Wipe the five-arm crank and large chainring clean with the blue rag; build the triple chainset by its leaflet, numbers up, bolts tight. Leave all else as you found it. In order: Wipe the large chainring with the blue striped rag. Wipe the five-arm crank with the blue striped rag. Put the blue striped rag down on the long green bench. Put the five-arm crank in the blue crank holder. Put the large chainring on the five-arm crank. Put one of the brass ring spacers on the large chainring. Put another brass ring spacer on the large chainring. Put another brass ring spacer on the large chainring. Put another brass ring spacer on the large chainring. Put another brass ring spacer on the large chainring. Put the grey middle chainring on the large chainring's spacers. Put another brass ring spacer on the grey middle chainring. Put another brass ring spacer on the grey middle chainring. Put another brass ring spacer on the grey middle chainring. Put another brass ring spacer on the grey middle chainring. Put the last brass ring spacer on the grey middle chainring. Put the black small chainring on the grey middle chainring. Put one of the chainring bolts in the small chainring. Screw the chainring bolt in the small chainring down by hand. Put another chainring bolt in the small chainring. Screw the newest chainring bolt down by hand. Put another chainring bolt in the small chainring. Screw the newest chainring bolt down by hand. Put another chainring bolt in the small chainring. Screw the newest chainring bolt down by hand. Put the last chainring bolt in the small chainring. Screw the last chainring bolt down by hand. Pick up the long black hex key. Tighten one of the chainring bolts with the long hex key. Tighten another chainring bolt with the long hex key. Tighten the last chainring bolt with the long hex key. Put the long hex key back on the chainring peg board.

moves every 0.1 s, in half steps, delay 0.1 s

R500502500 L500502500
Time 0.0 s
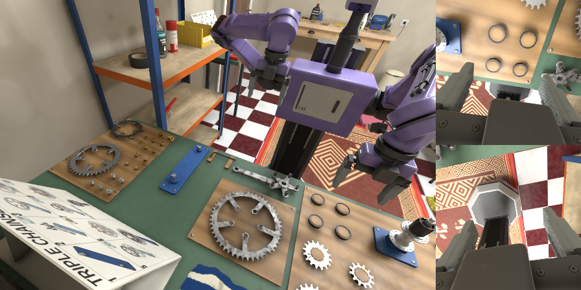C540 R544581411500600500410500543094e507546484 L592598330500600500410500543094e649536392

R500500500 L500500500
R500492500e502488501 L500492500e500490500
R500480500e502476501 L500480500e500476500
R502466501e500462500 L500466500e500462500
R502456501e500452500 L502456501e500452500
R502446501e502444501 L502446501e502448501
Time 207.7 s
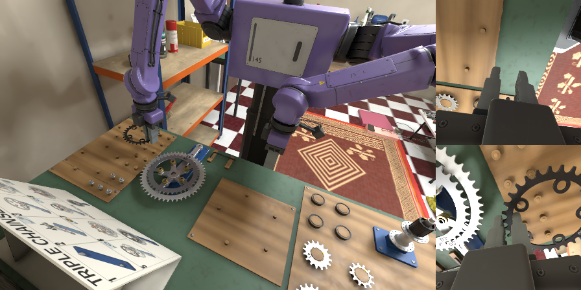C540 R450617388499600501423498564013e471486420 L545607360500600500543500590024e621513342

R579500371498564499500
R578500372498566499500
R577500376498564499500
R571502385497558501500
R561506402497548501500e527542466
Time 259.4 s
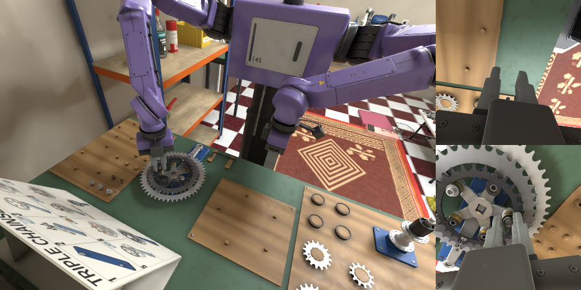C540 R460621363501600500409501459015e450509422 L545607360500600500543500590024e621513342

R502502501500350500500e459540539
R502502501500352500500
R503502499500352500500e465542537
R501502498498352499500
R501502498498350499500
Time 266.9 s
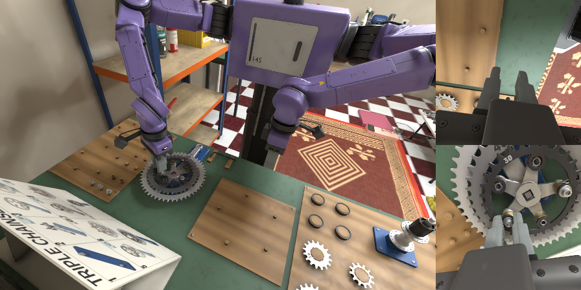C540 R460621363500600500576500435015e440523430 L545607360500600500543500590024e621513342

R503502499500350500500
R501502498500350500500
R503502499500368500485e484528528
R503502499500450500500
R503502499500546500500
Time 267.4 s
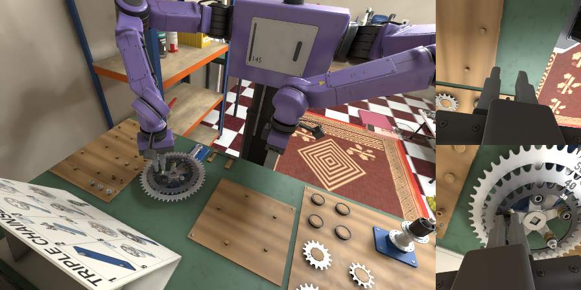C540 R460621363499600500594501535009e438528432 L545607360500600500543500590024e621513342

R503502499500618500500
R503502499500644500500e499480506
R503502499500650500500
R503502499500650500500e499482508
R503502499500650500500
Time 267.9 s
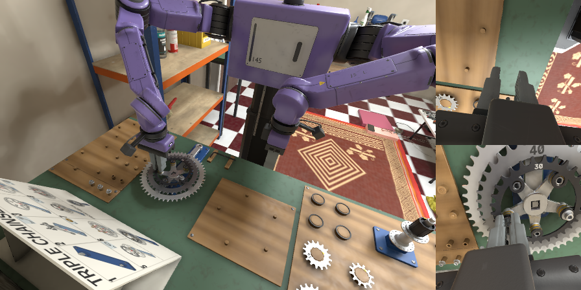C540 R460621363500600500588500453009e439525431 L545607360500600500543500591024e621513342

R503502499500650500500e500482504
R503502499500650500500
R503502499500650500500
R503502499500648500500e507474499
R503502499500648500500
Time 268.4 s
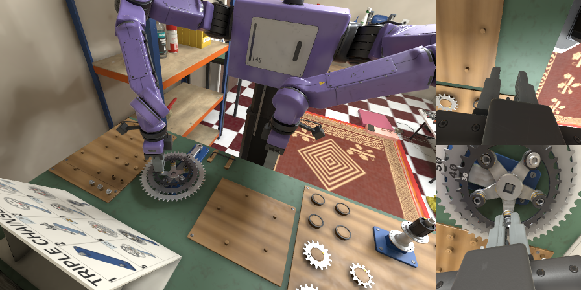C540 R460621363500600500496500400009e442519428 L545607360500600500543500590024e621513342

R503502499500650500500e510474498
R503502499500650500500
R503502499500650500500
R503502499502650501500e520470489
R503502499503650499500
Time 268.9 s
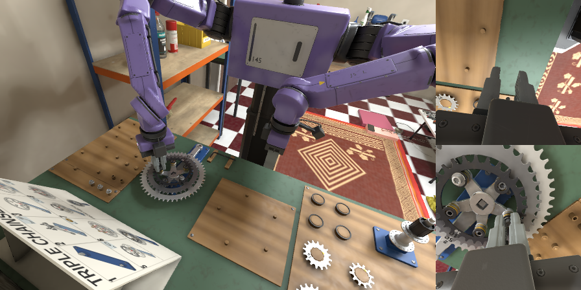C540 R460621363500600499408500460009e448512424 L545607360500600500543500590024e621513342

R503502499501650498500
R503502499500648500500e530470485
R503502499500648500500
R503502499502648501500
R501502498502650501500e536476481
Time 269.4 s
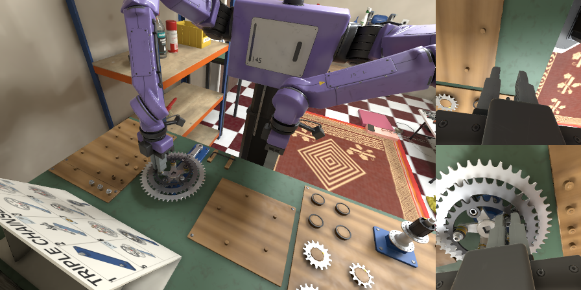C540 R460622363501600500424501564009e456504418 L545607360500600500543500591024e621513342

R501502498502650501500
R501502498499650502500
R501502498499648502500
R501502498501648503500e540488482
R501502498502648501500
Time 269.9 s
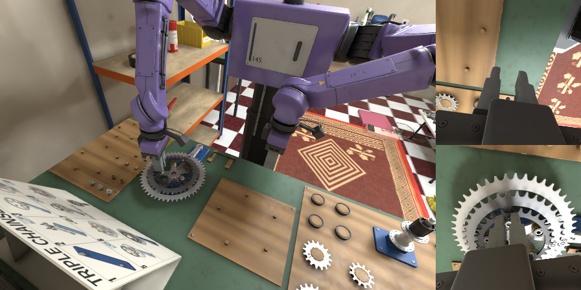C540 R460622363500600499525500597009e469499411 L545607360500600500543500590024e621513342

R501502498502648501500
R501502498499648502500
R501502498499642502500
R501502498499600502500
R501502498500552500500
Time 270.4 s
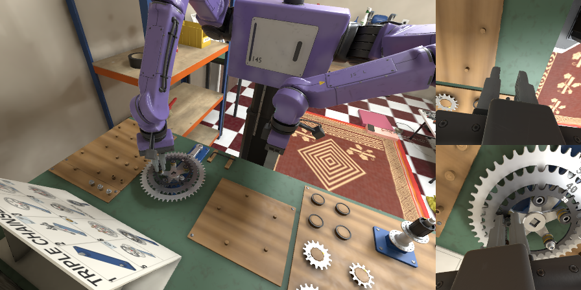C540 R460622363500600500597500523009e481497406 L545607360500600500543500591024e621513342

hold
hold
hold
R501502498499500502518
hold
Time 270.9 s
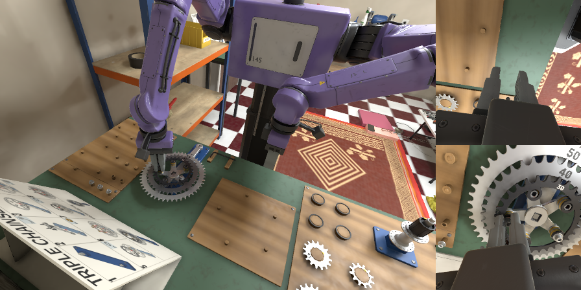C540 R460622363500600500599500510009e483497405 L545607360500600500543500590024e621513342

hold
R503500499
R499492497502484501500
R490476493502456501500
R476468485500420500500
R461474479501390498500
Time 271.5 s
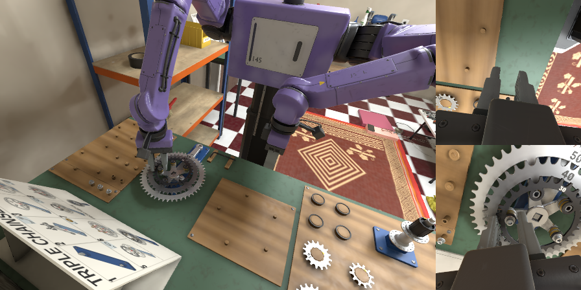C540 R459620363499600500598501519027e483497406 L545607360500600500543500590024e621513342

R450488474501370498500
R444498474500362500500
R441500470500358500500
R441502470500358500500
R443502471500358500500
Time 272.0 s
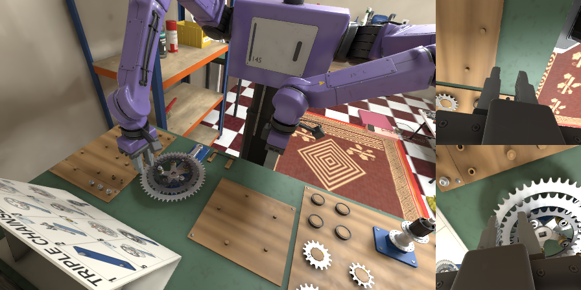C540 R449617358500600500544500590027e469499411 L545607360500600500543500590024e621513342

R442502473500360500500
R442500473497360501500e423560537
R443500471498360499500e433564535
R443502471498360499500e443570528
R443506471500360500500e457574519
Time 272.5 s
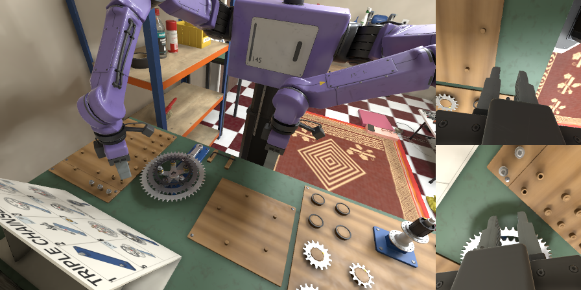C540 R436617352501600500444500583027e455511416 L545607360500600500543500590024e621513342

R447516475499358502500e464578513
R455530479499358502500
R469544485499362502500
R484556491499370502500
R497552497499398502500
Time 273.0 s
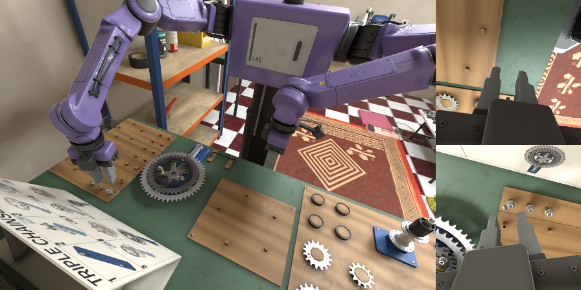C540 R425621347501600500400501492027e449526416 L545607360500600500543500591024e621513342

R503534497498440499500
R505514498498476499500
hold
hold
hold
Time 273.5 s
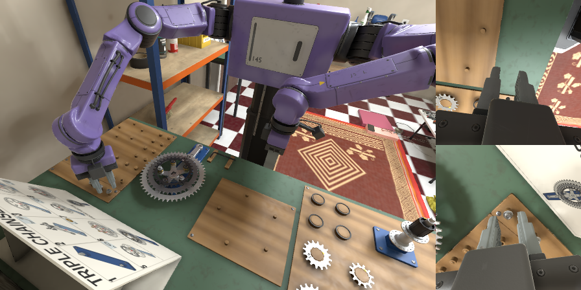C540 R424627347501600500414501448027e449532416 L545607360500600500543500590024e621513342

R505508498
R505516498499500502500
R505522498
R503522499
hold
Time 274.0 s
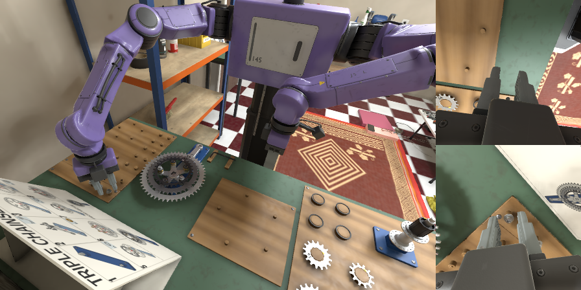C540 R424630346500600500414500449027e450533415 L545607360500600500543500590024e621513342

R503508499502500501473
hold
hold
hold
R503498499500498500500
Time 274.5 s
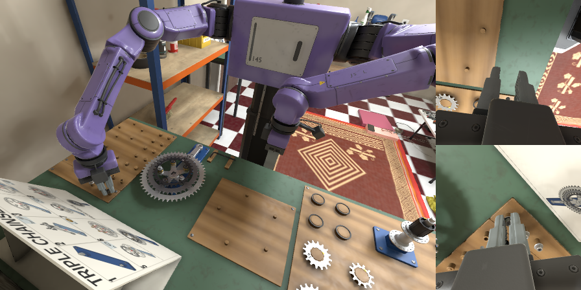C540 R424631346500600500414500448009e451535414 L545607360500600500543500590024e621513342

R503478499500482500500
R504454500500460500500
R508426501498422499500e469462537
R519416506500390500500e464460550
R543430516500368500500
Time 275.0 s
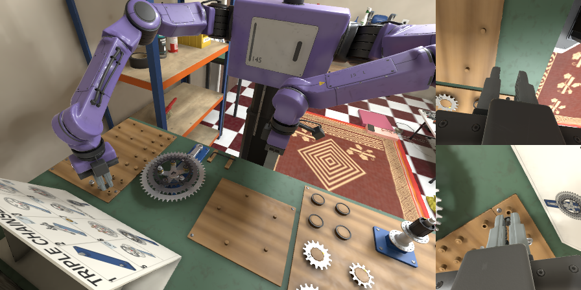C540 R425623346500600500433500426009e449530417 L545607360500600500543500591024e621513342

R571458526500360500500
R593484533500360500500
R601496534500358500500e468494549
R603500535502358501500e473502543
R602502537503358499500e474512541
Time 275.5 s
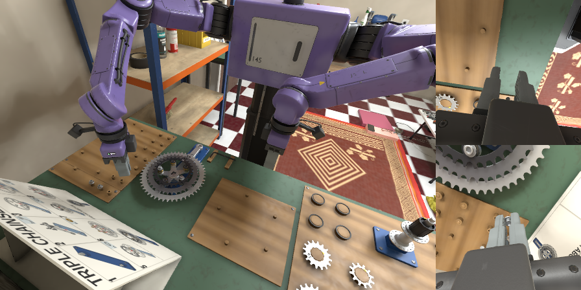C540 R441615352500600499530499405009e443523426 L545607360500600500543500590024e621513342

R602502537503358499500e478512536
R602502537501358498500e480514533
R602502537501358498500e484512528
R602502537500358500500e486514522
R601502534500360500500e488518517
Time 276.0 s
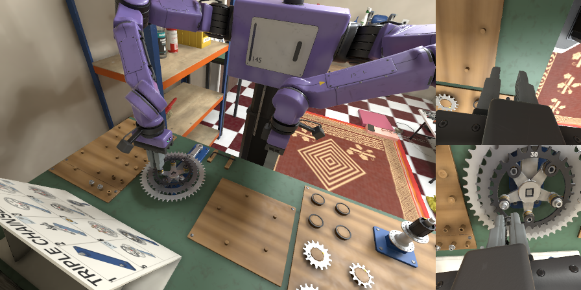C540 R462615360500600499598500480009e440524430 L545607360500600500543500590024e621513342

R597502533500364500500e490520513
R581512528503382499500e491522511
R560520521501406498500
R537520511501442498500
R517512505500472500500
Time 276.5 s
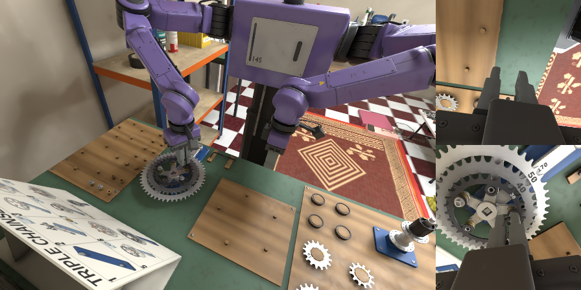C540 R479617367500600500577500564009e440527429 L545607360500600500543500590024e621513342

R506506501
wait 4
R501502498
hold
R500502500
hold
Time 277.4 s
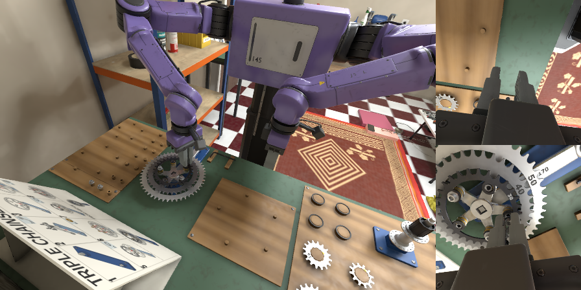C540 R480618367500600500572500569009e440528429 L545607360500600500543500590024e621513342

hold
hold
R502506496
R502512496
R501516498
R501516498
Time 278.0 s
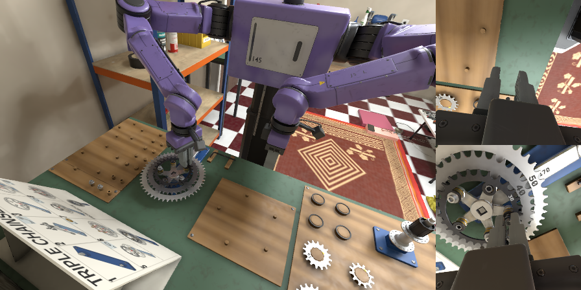C540 R480619367500600500572500569009e440529428 L545607360500600500543500590024e621513342

hold
hold
hold
hold
R501504498500550500500
R501504498500598500500e491494516
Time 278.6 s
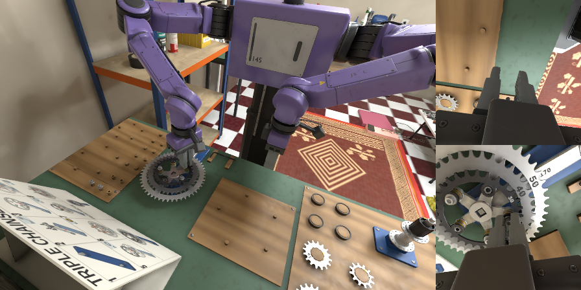C540 R480620367500600500572500569009e440529428 L545607360500600500543500590024e621513342

R501504498500638500500
R501504498502648501500
R501504498502650501500e499478506
R501504498502650501500
R501504498500650500500e498480510
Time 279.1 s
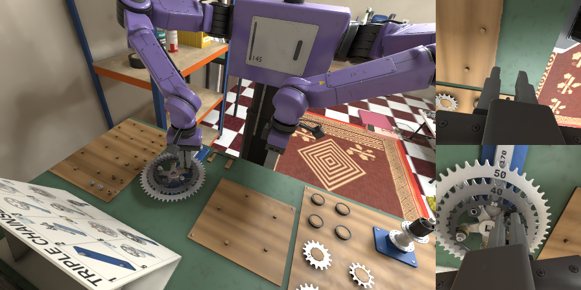C540 R480620367501600500599499487009e442525426 L545607360500600500543500591024e620513342

R501504498500650500500
R501504498500650500500e502476505
R501504498502650501500
R501504498502648501500e506474502
R501504498502648501500
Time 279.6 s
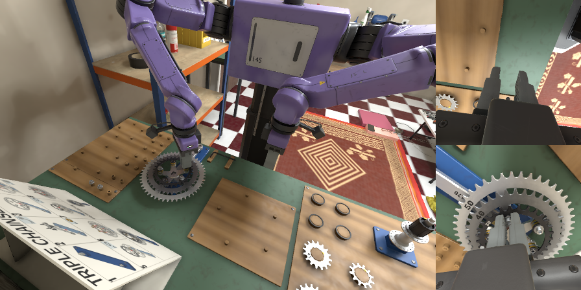C540 R480620367500600499531499405009e445519424 L545607360500600500543500590024e621513342

R501504498500650500500e508472501
R501504498500650500500
R501504498500650500500e514470497
R501504498502650501500
R501504498502650501500e519468495
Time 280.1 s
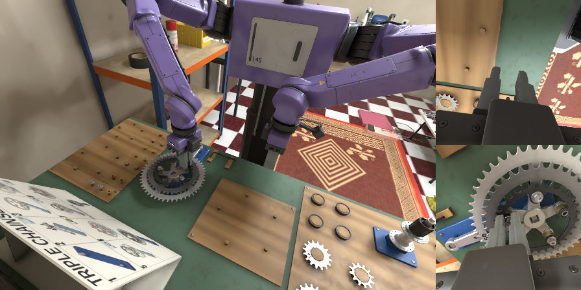C540 R480620367500600499429500430009e450511421 L545607360500600500543500590024e621513342

R501504498502650501500
R501504498500648500500
R501504498500648500500e535464489
R501504498500648500500
R501504498502650501500e540468489
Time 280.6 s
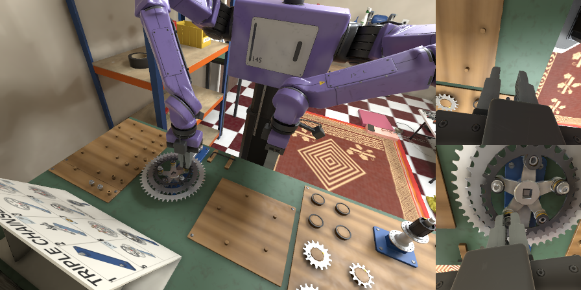C540 R480620367500600500406501533009e459503416 L545607360500600500543500590024e621513342

R501504498502650501500
R501504498502650501500e545474486
R501504498499650502500
R501504498499650502500e547480487
R501504498499648502500
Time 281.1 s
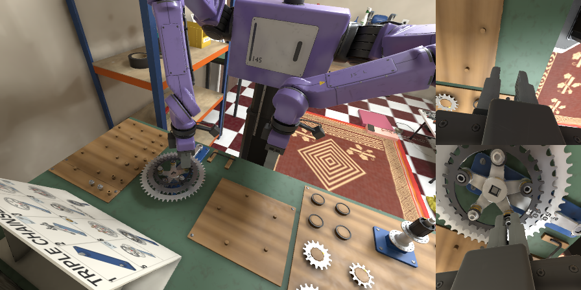C540 R480620367501600500489500599008e472496411 L545607360500600500543500590024e621513342

R501504498500648500500
R501504498502648501500
R501504498502642501500
R501504498501600503500
R501504498499552502500
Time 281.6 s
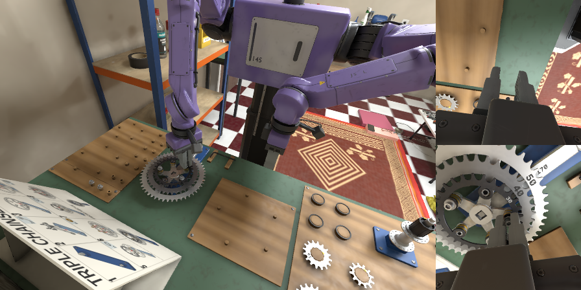C540 R480620367501600500584499554008e486493407 L545607360500600500543500591024e621513342

hold
hold
hold
R501502498500500500500
hold
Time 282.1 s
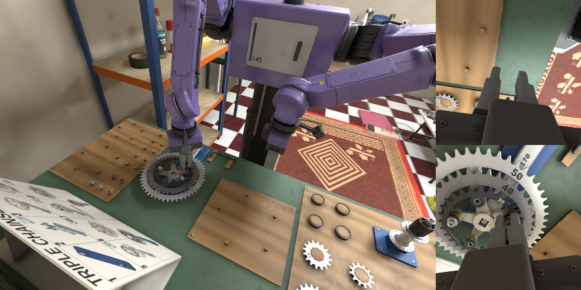C540 R480620367500600500594500533008e489492407 L545607360500600500543500590024e621513342

hold
hold
R501504498500448500510
R501504498502398501507
R503504499502358501500e427508519
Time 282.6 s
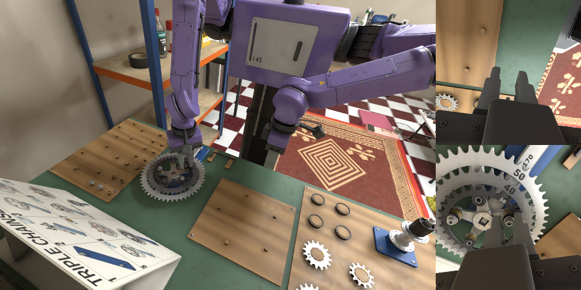C540 R480620367500600500589500545018e489492407 L545607360499600500543500590024e621513342

R503502497500350500500
R503502499500350500500
R503502499500350500500e417516528
R503502499500352500500
R502502496500352500500
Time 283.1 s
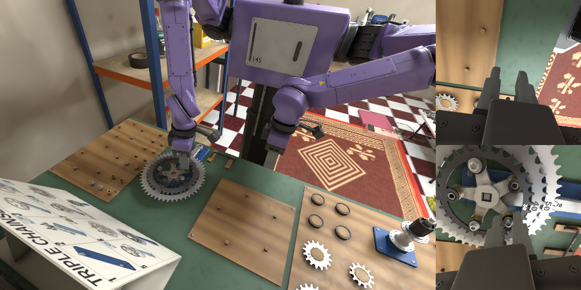C540 R480621367500600500499500600015e477495410 L545607360500600500543500590024e621513342

R501502498500352500500e413530535
R501500498500350500500
R503502499500352500500
R503502499500352500500e425542538
R503502499500352500500
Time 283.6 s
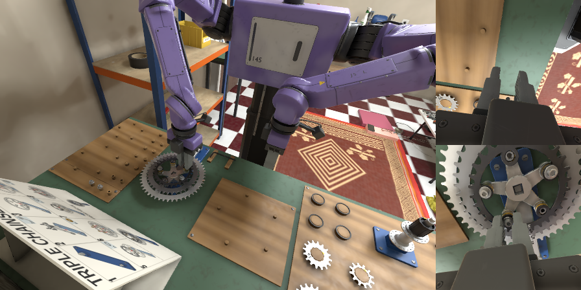C540 R480621367500600500410500543015e463500414 L545607360500600500543500590024e621513342

R501502498500352500500
R501502498500350500500e439546537
R501502498500350500500
R503502499500350500500e447546538
R503502499500352500500
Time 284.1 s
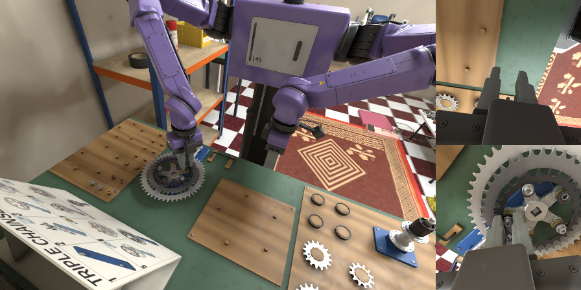C540 R480621367500600500422500437015e452509419 L545607360500600500543500590024e621513342

R503502499500352500500e456542538
R503502499500352500500
R501502498500350500500e464540533
R501502498500350500500
R501502498500350500500e469538532
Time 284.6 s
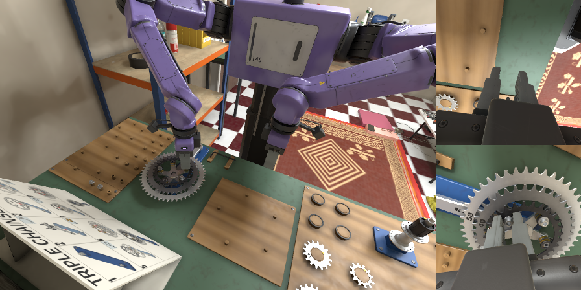C540 R480621367500600500522500402015e446517423 L545607360500600500543500591024e621513342

R503502499498352499500
R503502499498352499500e470538535
R503502499498350499500
R503502499500350500500
R503502499500350500500e479530528
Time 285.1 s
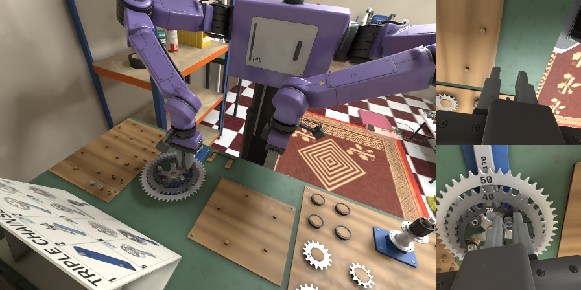C540 R480621367501600500597499477015e442524426 L545607360500600500543500590024e621513342

R503502499500352500500
R501502498500368500485
R501502498500450500500e486512522
R501502498500544500500
R501502498500618500500e491490516
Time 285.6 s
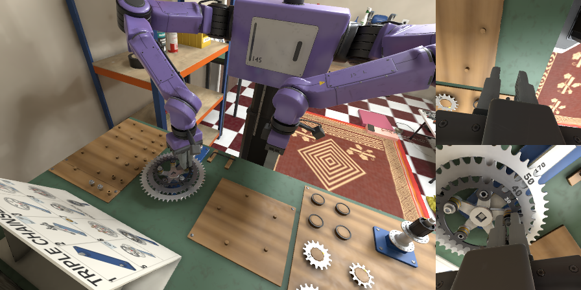C540 R480621367500600500583500555008e441528427 L545607360500600500543500591024e621513342

R501502498500644500500
R501502498499650502500
R501502498499650502500e499478508
R501502498502650501500
R501502498500650500500
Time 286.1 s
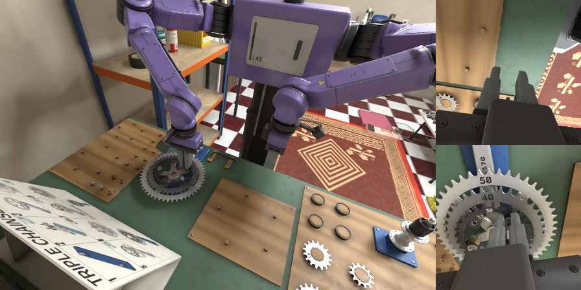C540 R480621367500600500589500455008e443524426 L545607360500600500543500591024e620513342

R501502498500650500500e502474505
R501502498501650503500
R501502498502650501500
R501502498502650501500e508470501
R501502498500650500500
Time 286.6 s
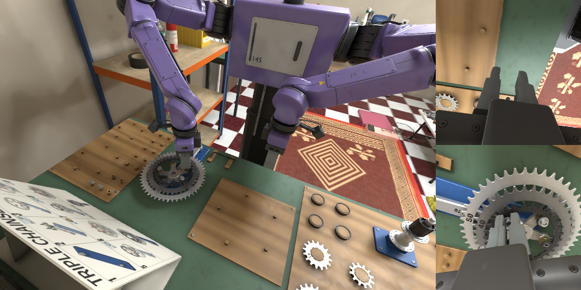C540 R480621367500600500499500400008e446517423 L545607360500600500543500590024e621513342

R500502500500650500500e511470500
R500502500500648500500
R500502500502648501500e517466496
R500502500502648501500
R500502500502650501500e525466493
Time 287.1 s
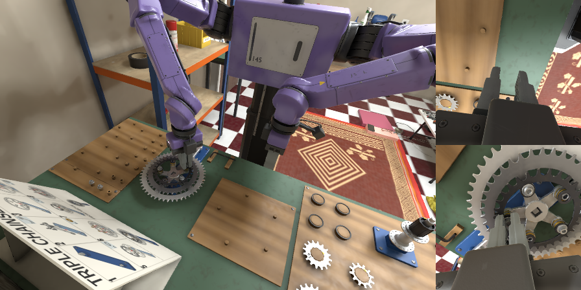C540 R480621367500600500410500457008e452509419 L545607360500600500543500590024e621513342

R500502500502650501500
R500502500502650501500e534464491
R502502501502650501500
R503502499499650502500e542466488
R503502499501650503500
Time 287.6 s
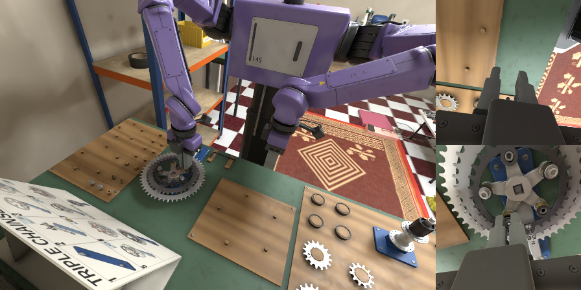C540 R480621367501600500422500563008e462501415 L545607360500600500543500591024e621513342

R503502499500648500500
R503502499500648500500
R501502498500648500500e545480491
R501502498501650503500
R501502498502650501500e541488491
